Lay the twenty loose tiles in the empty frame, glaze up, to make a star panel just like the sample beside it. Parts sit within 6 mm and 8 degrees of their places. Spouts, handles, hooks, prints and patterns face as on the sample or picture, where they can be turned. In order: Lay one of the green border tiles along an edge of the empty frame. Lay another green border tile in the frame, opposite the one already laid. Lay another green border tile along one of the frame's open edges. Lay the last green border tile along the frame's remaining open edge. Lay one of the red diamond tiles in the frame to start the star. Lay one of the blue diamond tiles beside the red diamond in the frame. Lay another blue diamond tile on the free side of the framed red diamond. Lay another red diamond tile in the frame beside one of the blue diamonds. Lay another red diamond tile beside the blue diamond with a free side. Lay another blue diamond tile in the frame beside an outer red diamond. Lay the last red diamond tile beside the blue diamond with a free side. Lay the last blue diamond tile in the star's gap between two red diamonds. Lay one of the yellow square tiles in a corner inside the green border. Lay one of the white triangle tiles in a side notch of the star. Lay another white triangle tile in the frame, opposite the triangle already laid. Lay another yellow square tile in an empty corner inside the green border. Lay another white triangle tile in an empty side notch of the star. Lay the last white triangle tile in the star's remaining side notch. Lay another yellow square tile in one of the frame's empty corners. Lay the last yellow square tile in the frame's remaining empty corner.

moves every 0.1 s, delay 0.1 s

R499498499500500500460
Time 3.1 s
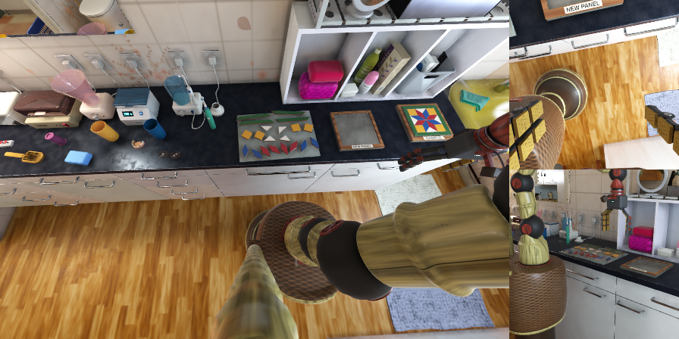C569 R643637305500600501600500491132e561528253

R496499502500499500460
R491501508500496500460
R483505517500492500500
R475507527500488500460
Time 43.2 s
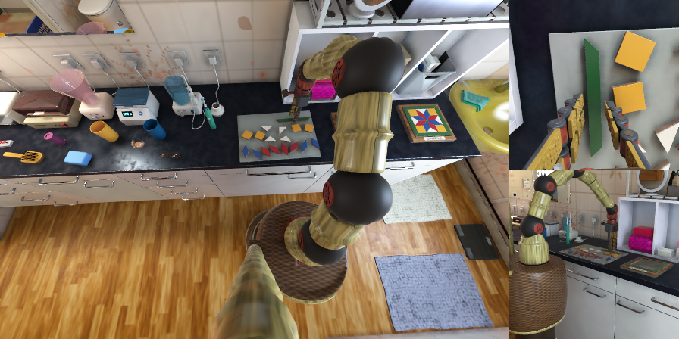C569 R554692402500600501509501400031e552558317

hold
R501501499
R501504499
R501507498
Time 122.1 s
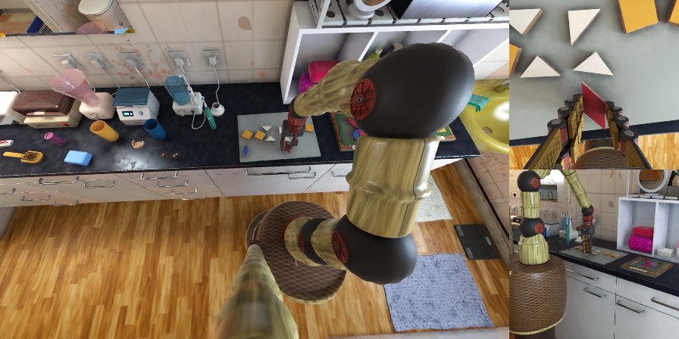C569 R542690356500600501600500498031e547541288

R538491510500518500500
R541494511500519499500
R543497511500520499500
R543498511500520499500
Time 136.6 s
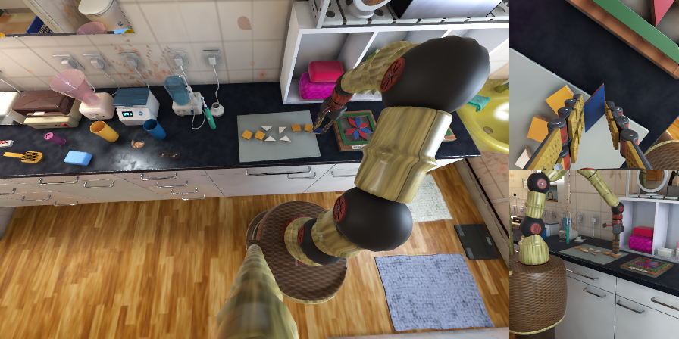C569 R587687379499600501561501421031e565548301

R556501514500521499500
R556501514501521499500
R555502513501521499500
R553502513500520499500
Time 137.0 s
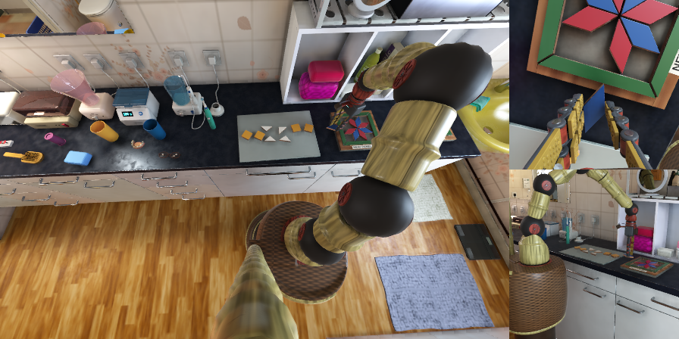C569 R609688385499600501535501406031e575553307

R548502512500518499500
R540502510500516499500
R528501507501512499500
R517500504501507499500
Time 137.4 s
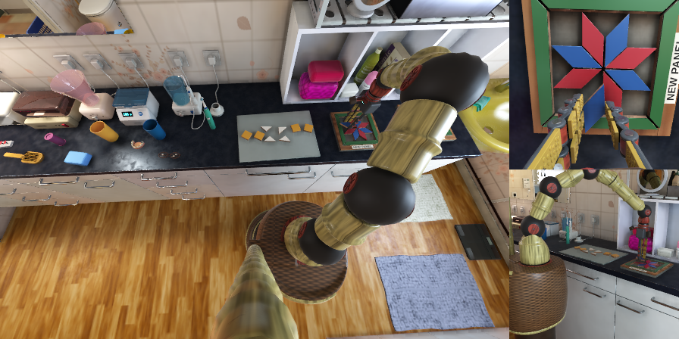C569 R627689390499600500512500401031e585560312

R507499501500503499500
R502499500500501499500
hold
hold
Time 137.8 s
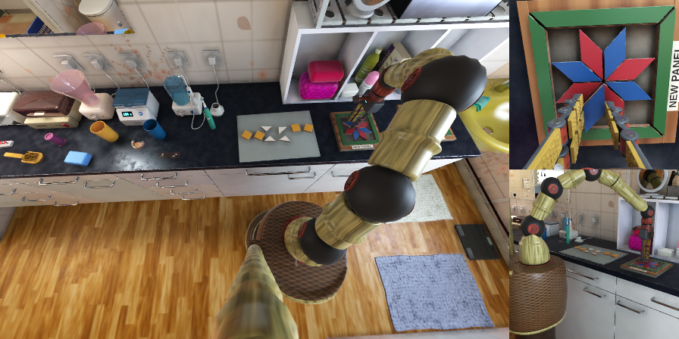C569 R631690391500600501507501400031e588562313

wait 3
R497497499500500500497
R497497499500500500497
R497497499500500500497
hold
R499498499500500500497
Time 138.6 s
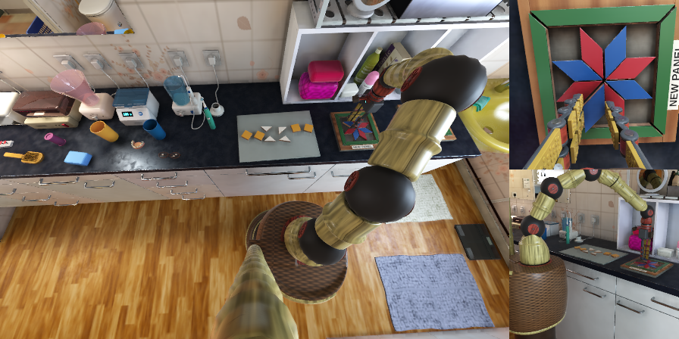C569 R630690391499600501507501400031e587562313

R499498499500500500497
R499498499500500500497
R499498499500500500497
R499498499500500499497
R499498499501500499497
R499498499501500500497
R499498499500500500497
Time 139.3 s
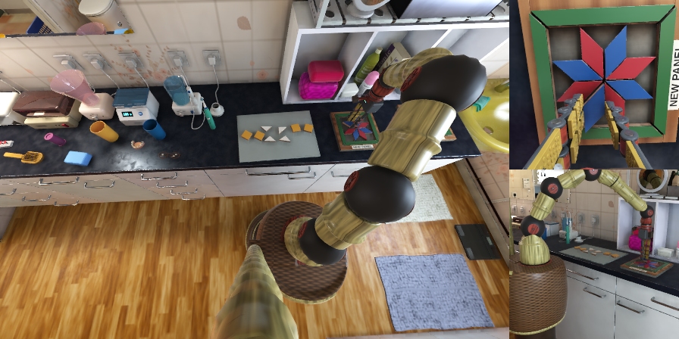C569 R630690391500600501507501400031e587562313

R499500499500500500497
R499502499500501500497
R499504499
R499504499500500500497
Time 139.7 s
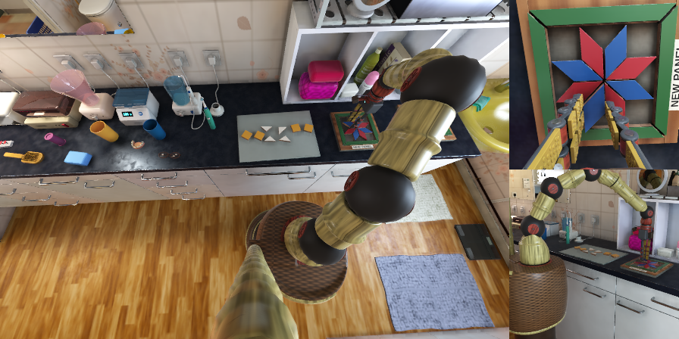C569 R630691391500600501506501400031e587562313

R498504499500500500497
R498503499
R499502499500500500497
R499500499501500500497
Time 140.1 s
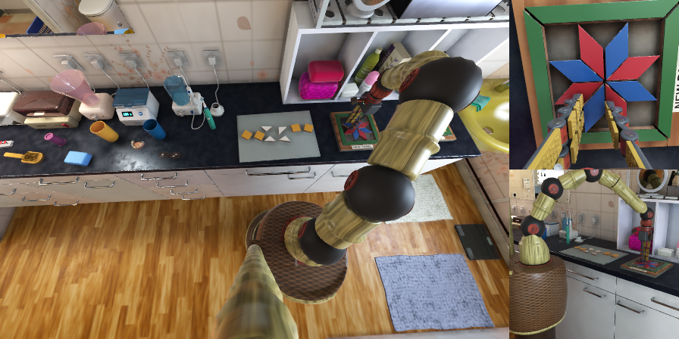C569 R630693391500600501506501400031e588564314

hold
hold
R499497499500500500497
R499498499500500500504
hold
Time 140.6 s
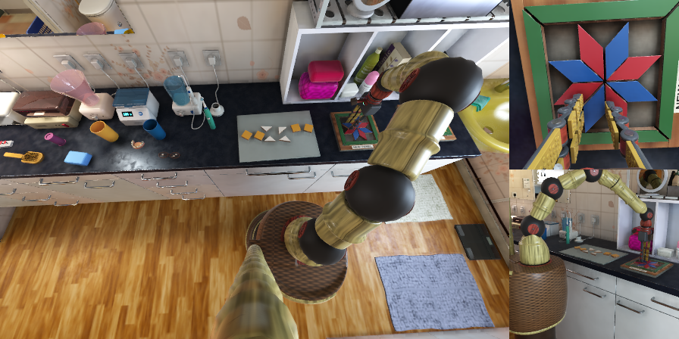C569 R630693391499600501506501400031e588564314

hold
hold
hold
hold
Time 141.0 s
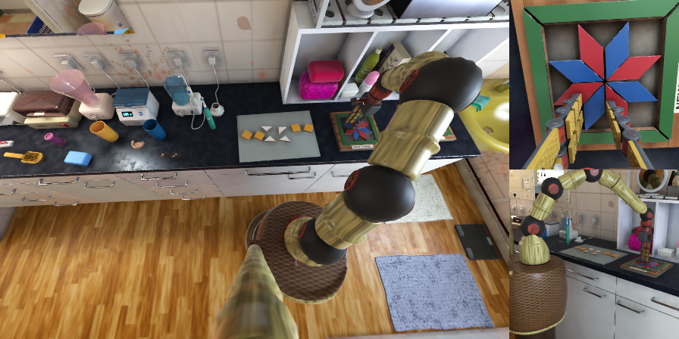C569 R630693391499600501506501400035e588564314

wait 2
R499495499
R498492499500500499522
R492488499500501499500
R482488498500503500500
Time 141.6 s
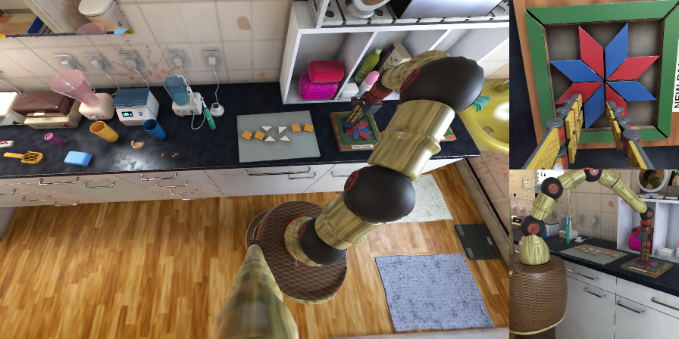C569 R630692391500600501506501400035e587563313

R468489497500506500500
R456492497499508500500
R447494498500510500500
R443497498500511500500
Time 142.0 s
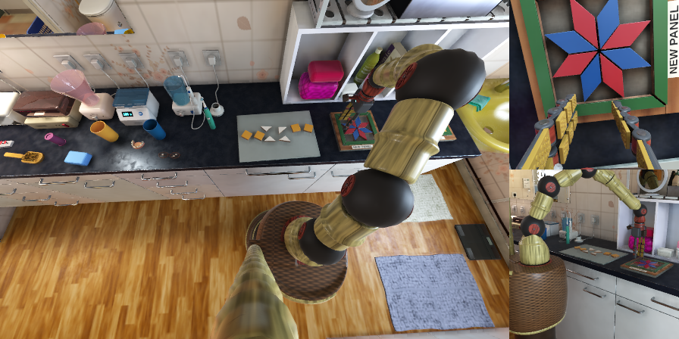C569 R616688390500600501498501400055e581558311

R442501496500511501500
R442503496500511501500
R444504497500511501500
R446504497500511501500
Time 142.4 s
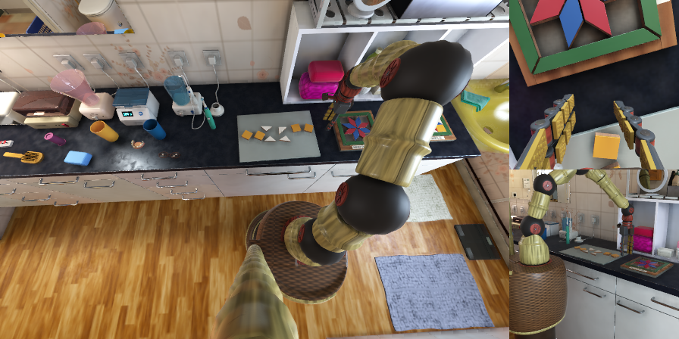C569 R594689389500600501482501402057e571554309

R454504497500509501500
R463503497500507501500
R476501499500505501500
R487501498
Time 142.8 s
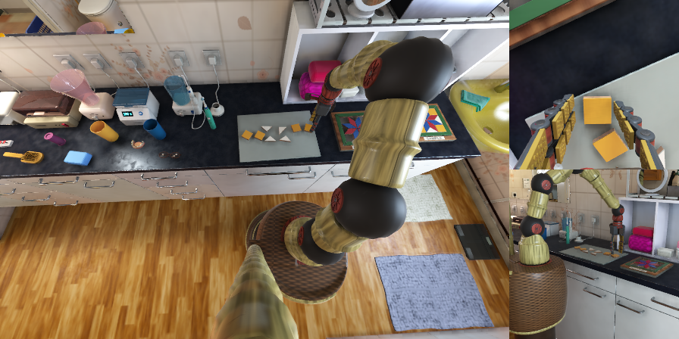C569 R577691388500600501470501405057e563553309

R495500498
hold
R500498499500501500500
hold
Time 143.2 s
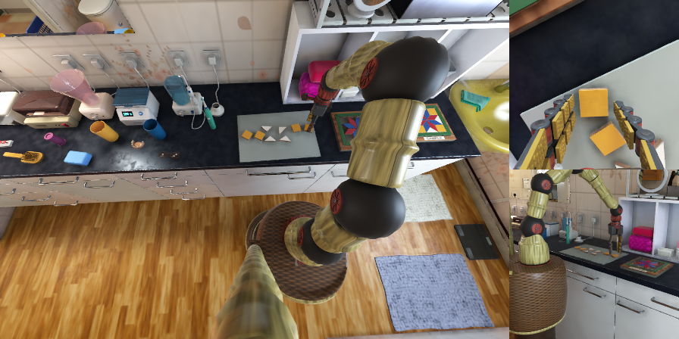C569 R574692388500600501469501405057e561553309

R501499499500500500500
R501499499
hold
R500501499
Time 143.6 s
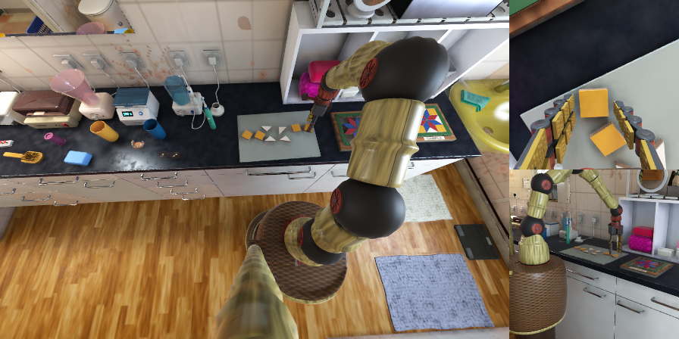C569 R574692388500600501469500405057e561553309

R500504499
R500507499500499500500
R501507499
R501505499
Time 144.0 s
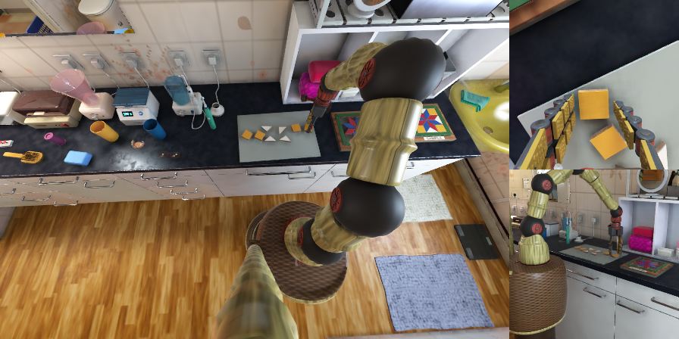C569 R574694388500600500469500405057e561554310

R501502499
hold
hold
R500498499500500500484
hold
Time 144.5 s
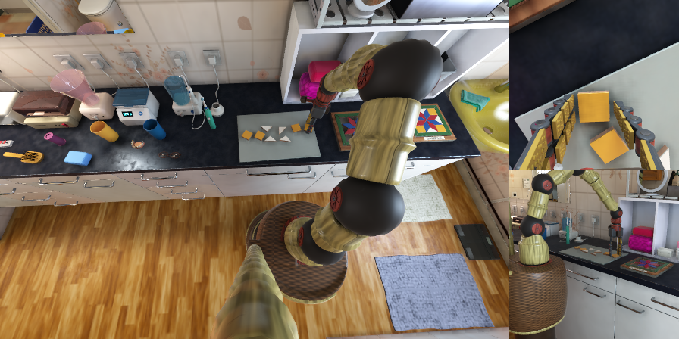C569 R574695388500600500469500405057e561555311

hold
hold
hold
hold
hold
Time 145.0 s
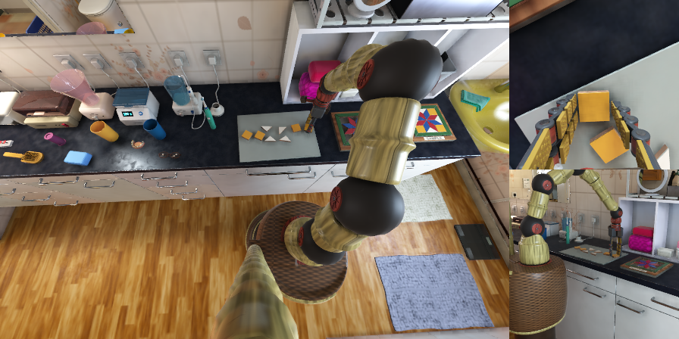C569 R574695388500600500469500405046e561555311

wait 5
R502499498
hold
hold
hold
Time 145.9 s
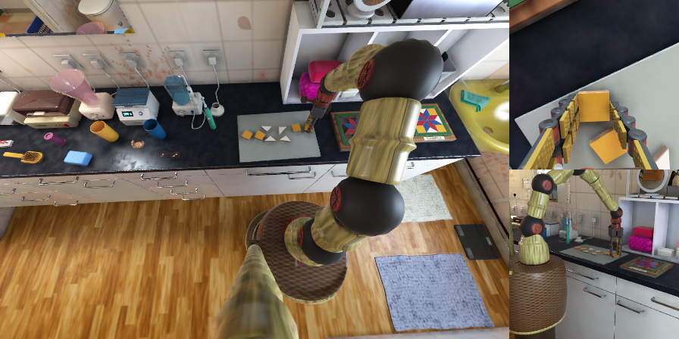C569 R575695388500600500469500405044e562555311

R500494499
R501488499
R508482501501499500500
R517481502500498500500
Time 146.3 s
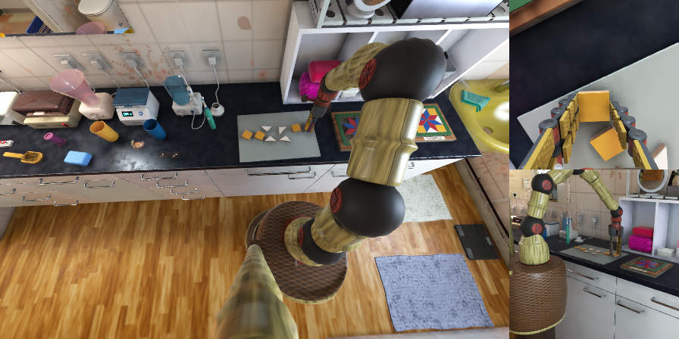C569 R575693388500600501469500405044e561554310

R531483504500496500500
R543487506500494500500
R553491508500493500500
R557495509500492500500
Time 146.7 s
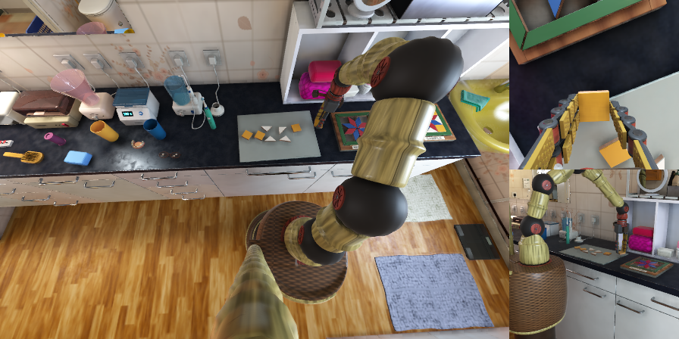C569 R588687391499600501476501403044e566553309

R558497509500492500500
R557497509500492499500
R557498508501492499500
R557499509501492499500
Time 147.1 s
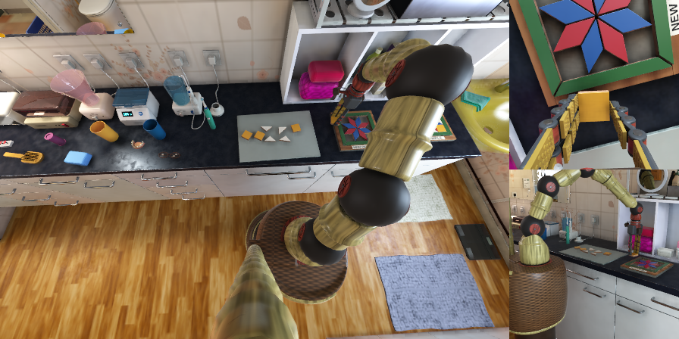C569 R611687395499600500487500401044e576558313

R557501509501492499500
R556502509500492499500
R555502509500492499500
R552502508500493499500
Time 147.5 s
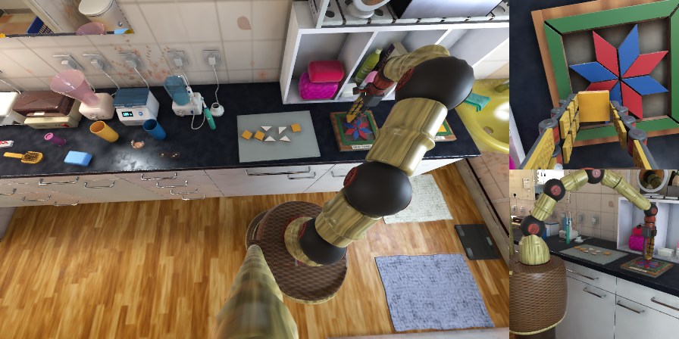C569 R634688399499600500498500400044e588566317

R544502507501494499500
R535501505501495499500
R522500503501496499500
R512499501
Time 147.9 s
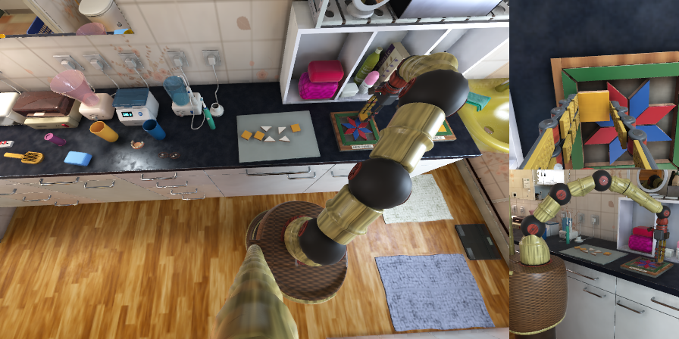C569 R651689402499600501506501400044e598575320

R504499500500499499500
hold
hold
hold
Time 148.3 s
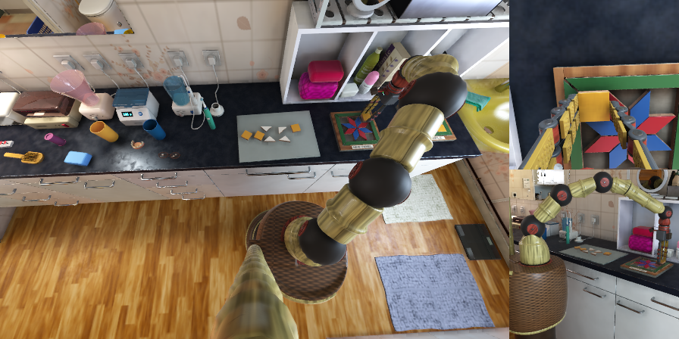C569 R653690402500600501508501400044e600577321

hold
hold
R497497499
hold
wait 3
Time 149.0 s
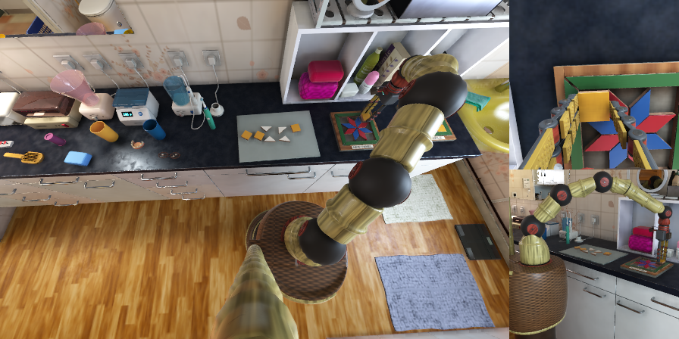C569 R653690402500600501508501400044e600577321

R498499499
R497501499
R497502499
R498503499
R499503499
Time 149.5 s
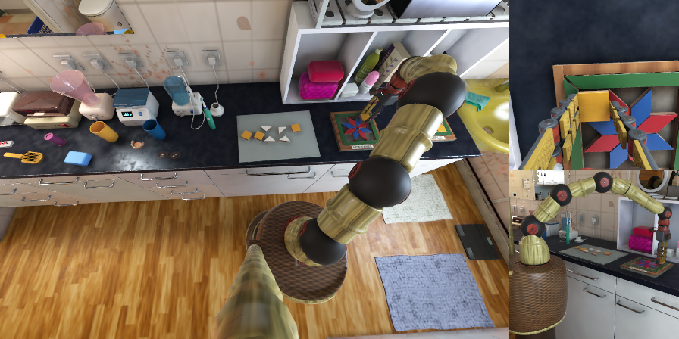C569 R652691402500600501508501400044e599577321

R499503499
R499502499
R499501499
R499501499
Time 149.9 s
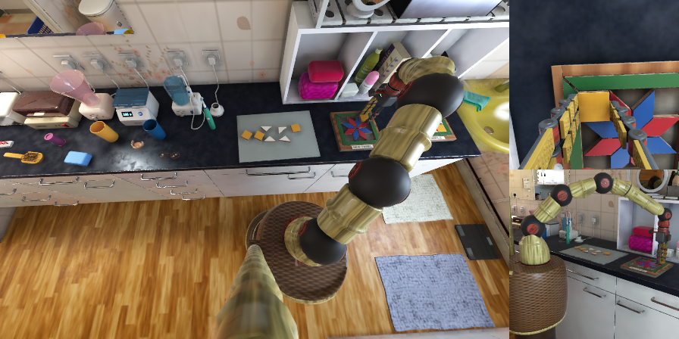C569 R652693402500600501508501400044e600578322

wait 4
R498498498500500500510
R498498499500500500504
hold
R499498499
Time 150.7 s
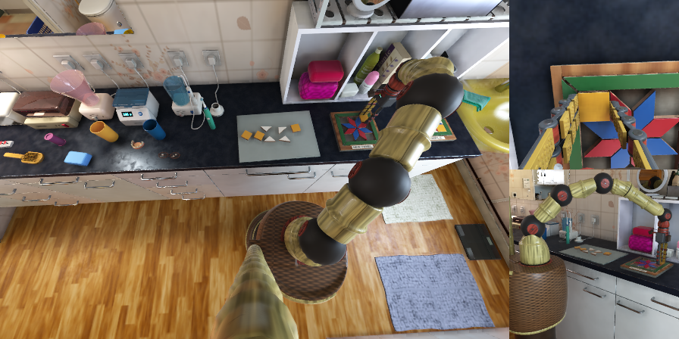C569 R652693402500600501508501400044e600578322

hold
hold
hold
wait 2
R499494499
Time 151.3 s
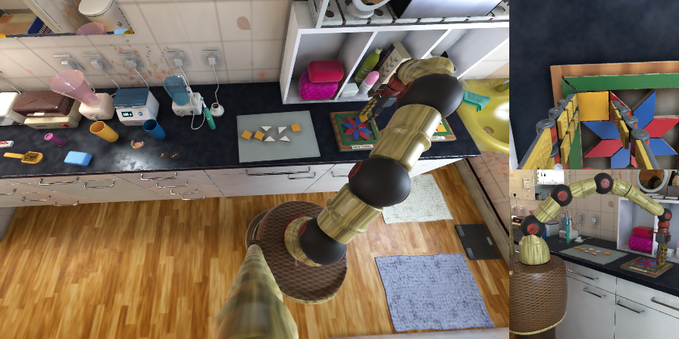C569 R652693402500600501508501400048e600578322

R498491499501500500487
R492488497
R483488494
R469489492
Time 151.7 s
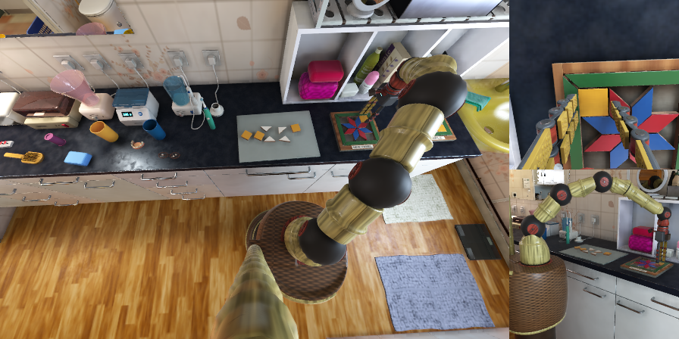C569 R650691402500600502508502400048e599576321

R457491490499501500500
R448493488
R445496486
R444497486500501500500
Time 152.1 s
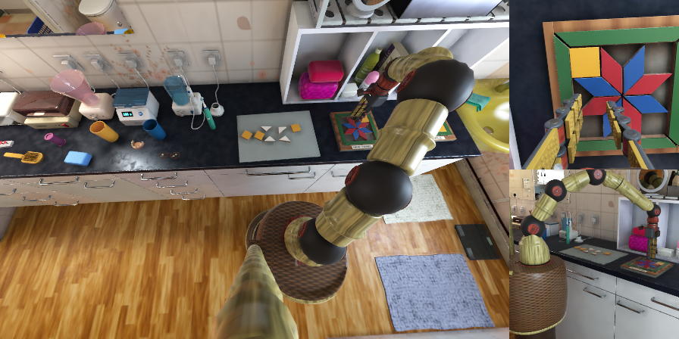C569 R634688398500600501507501400035e591567317

R444498486
R444498486
R443498486500501501500
R443499486
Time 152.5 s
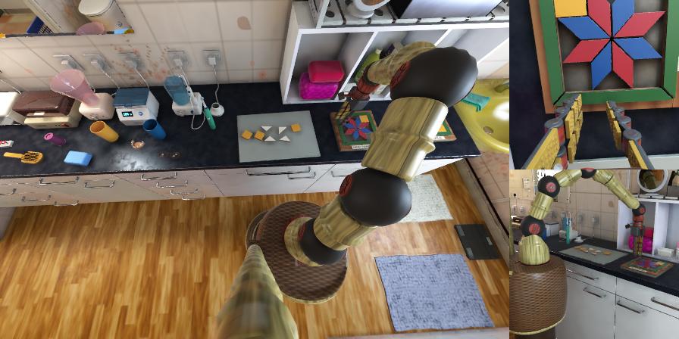C569 R612688393500600501506501400035e579559313

R443498486
R444498486500501501500
R444498486
R444499486499501501500
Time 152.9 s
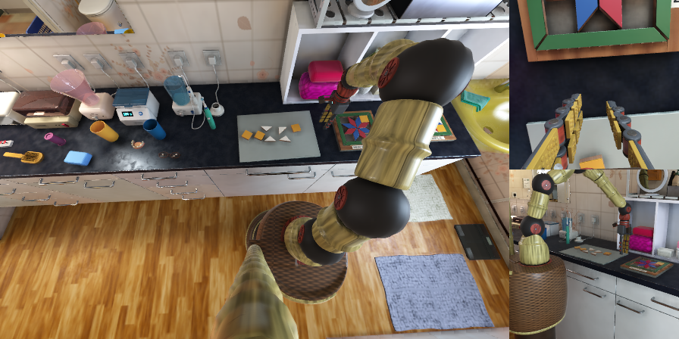C569 R589688387500600502504501400035e568552308

R444499486
R445498487500501501500
R445499486
R445499485500501501500
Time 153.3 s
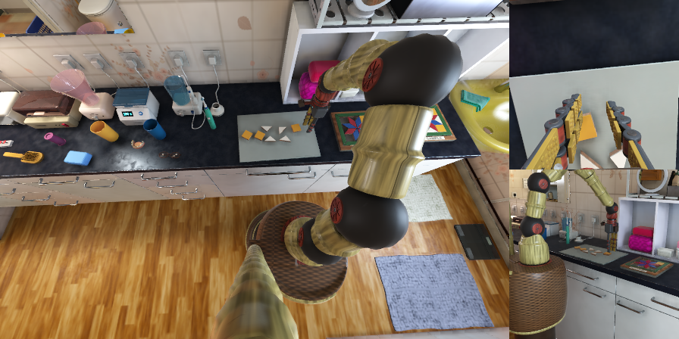C569 R567688382500600501503501400035e558549304

R445500486
R445501487500501501500
R445503486
R447504486500501501500
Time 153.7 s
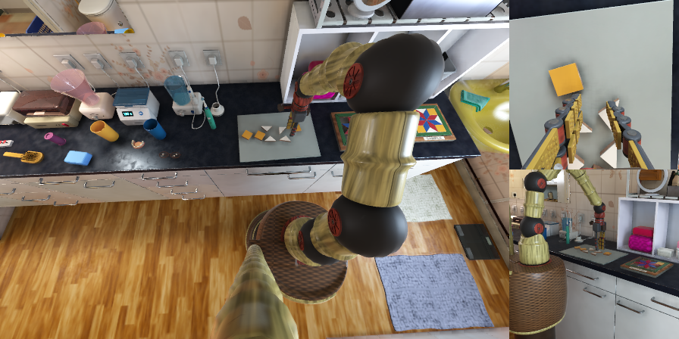C569 R545689376500600501502501400035e549546300

R450504487
R457503489500501501500
R465503492
R477502494
